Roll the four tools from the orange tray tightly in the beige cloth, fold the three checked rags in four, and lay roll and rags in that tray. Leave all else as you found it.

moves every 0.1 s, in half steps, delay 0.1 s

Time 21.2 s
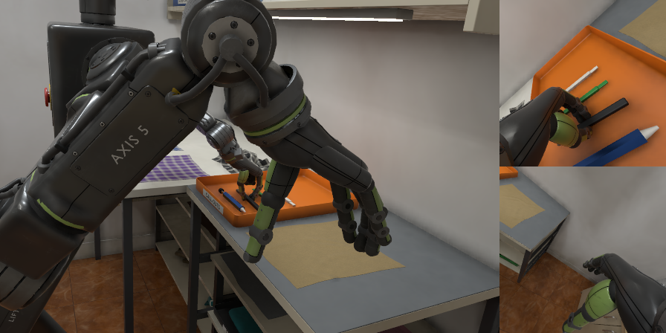C518 R518546342500600500591500541096t515488623i521606624m504606625r487607622l472604602e448551338 L510621561500600500410500456012t515469625i524442626m506441625r490460567l478461560e428539586

Lt501490497i499505498m500502498r500500497l501500497
Lt501487496i499506498m499504498
Li499506498r500500497
Li499507498m500505498r500500497l501500497
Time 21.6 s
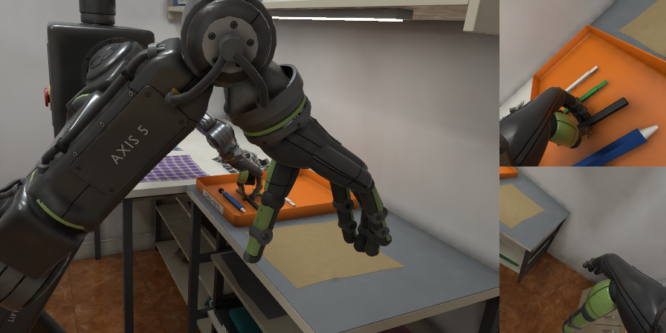C518 R518546342500600500591500541096t515488623i521606624m504606625r487607622l472604602e448551338 L510621561500600500410500456010t515466624i523442625m506441625r490460564l479461558e428539586

Lt501490497
Lr500500497
L498500502r500500497l500500498
hold
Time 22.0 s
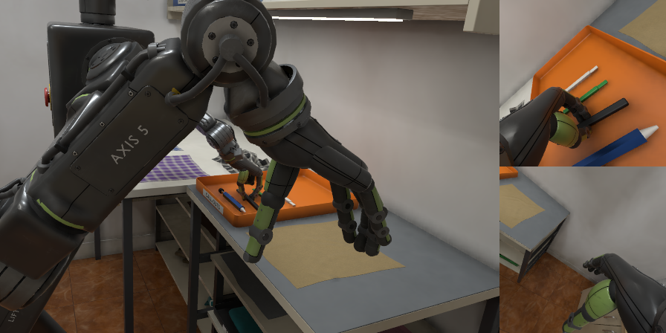C518 R518546342500600500591500541096t515488623i521606624m504606625r487607622l472604602e448551338 L510621561500600500410500456010t515466624i524442626m506441625r490460561l479461555e428539586

Lr500500497l500500498
L498498500
hold
Lr499499499l500499499
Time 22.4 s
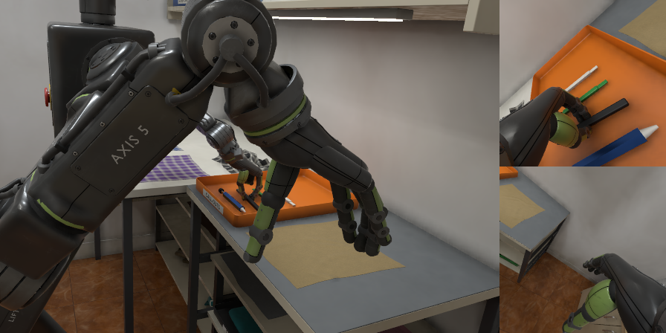C518 R518546342500600500591501541096t515488623i521606624m504606625r487607622l472604602e448551338 L510621561500600500410500456010t515466624i524442626m506441625r491460558l479460553e428539586

hold
hold
L500494502r500499499l500499499
L500490502
L500482500
